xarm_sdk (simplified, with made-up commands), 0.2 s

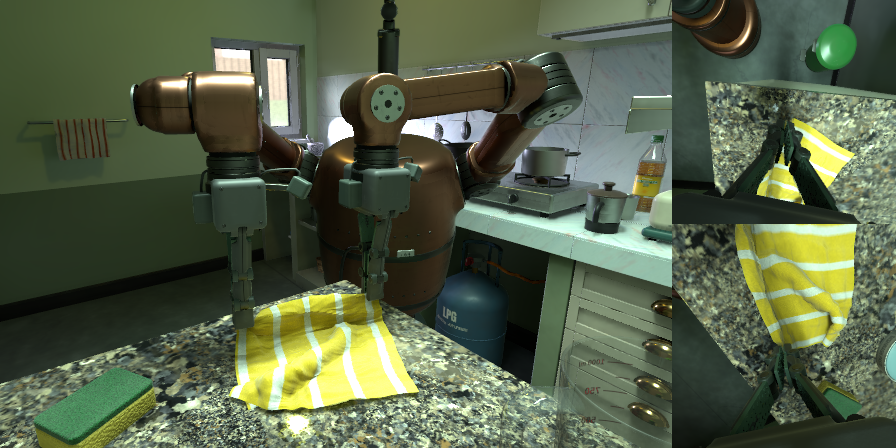R 771 -174 970, 6 0 -100, 87 49 5, 2. L 667 -6 970, 3 -1 -100, 84 55 2, 3. Camera 1239 20 1236, -95 -13 -28, -14 99 -1
right.set_servo_cartesian([771.2, -173.6, 970.2, 177.1, 1.5, 119.3])
right.set_gripper_position(15)
left.set_servo_cartesian([667.4, -6.0, 969.6, 179.0, 1.3, 123.3])
left.set_gripper_position(16)

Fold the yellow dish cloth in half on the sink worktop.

right.set_servo_cartesian([793.1, -158.1, 1020.0, 170.8, 3.9, 119.0])
right.set_gripper_position(32)
left.set_servo_cartesian([690.2, 9.7, 1017.9, 177.0, 3.6, 123.2])
left.set_gripper_position(34)
